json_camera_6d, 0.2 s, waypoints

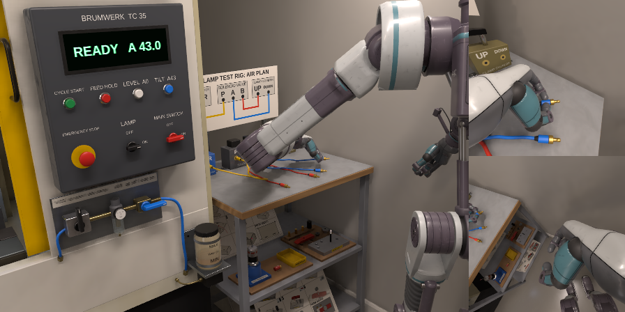R 638 61 1582, -72 66 21, 50 29 82, 15, tips 24 33 133, 26 83 135, 8 55 93. L 383 18 1965, 65 74 16, -8 28 -96, 0, tips 24 -42 133, 27 -69 136, 8 -55 79. Base. Camera 645, -5 -95 -29
{"right": {"position": [0.638, 0.061, 1.582], "rotation": [-0.479, -0.692, 0.540, 0.501, 0.289, 0.816], "gripper": 0.015, "thumb": [0.024, 0.033, 0.133], "index": [0.026, 0.083, 0.135], "middle": [0.008, 0.055, 0.093]}, "left": {"position": [0.383, 0.018, 1.965], "rotation": [0.756, -0.607, -0.244, -0.083, 0.281, -0.956], "gripper": 0.000, "thumb": [0.024, -0.042, 0.133], "index": [0.027, -0.069, 0.136], "middle": [0.008, -0.055, 0.079]}, "base": [0.000, 0.000, 0.000]}

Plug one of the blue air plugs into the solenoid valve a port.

{"right": {"position": [0.639, 0.062, 1.582], "rotation": [-0.478, -0.693, 0.540, 0.503, 0.288, 0.815], "gripper": 0.015, "thumb": [0.024, 0.033, 0.133], "index": [0.026, 0.083, 0.136], "middle": [0.008, 0.055, 0.093]}, "left": {"position": [0.367, 0.011, 1.963], "rotation": [0.757, -0.643, -0.112, 0.097, 0.281, -0.955], "gripper": 0.000, "thumb": [0.027, -0.059, 0.124], "index": [0.031, -0.053, 0.126], "middle": [0.008, -0.056, 0.078]}, "base": [0.000, 0.000, -0.001]}
